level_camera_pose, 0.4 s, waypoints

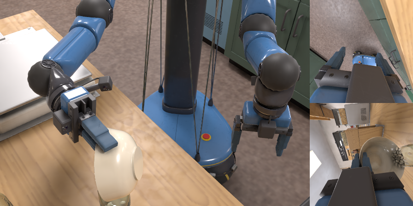R -81 495 425, 64 9 -76, -13 99 1, 12. L 246 655 566, 0 100 0, -99 0 13, 94. Camera 1557, 0 67 74, 100 -1 0
R480624356564509424487599501012 L561664392500600500401500513094

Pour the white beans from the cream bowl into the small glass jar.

R479624356564507423490600500000 L562664392
